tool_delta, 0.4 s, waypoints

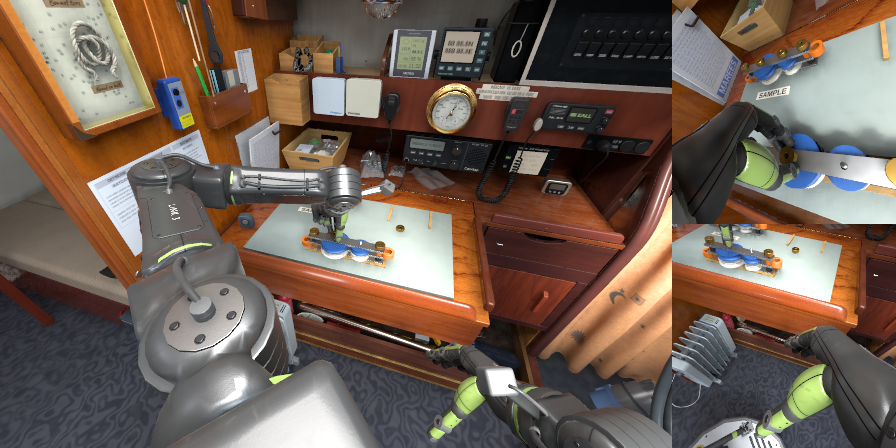R 154 464 166, -51 86 5, 29 12 95, 96, tips 15 -12 123, 21 106 124, 4 106 125, -13 107 122, -28 104 102. L -1 454 533, 0 100 0, 28 0 -96, 20, tips 16 -28 125, 23 -63 126, 6 -63 126, -10 -41 63, -21 -40 57. Base. Head 59 38. Camera 527, 0 62 78, 100 0 0

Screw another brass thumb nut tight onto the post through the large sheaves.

R501500500499500501500 L500500500500500589485t499492498i500500500m500502500r500500503l500501502 B500500500
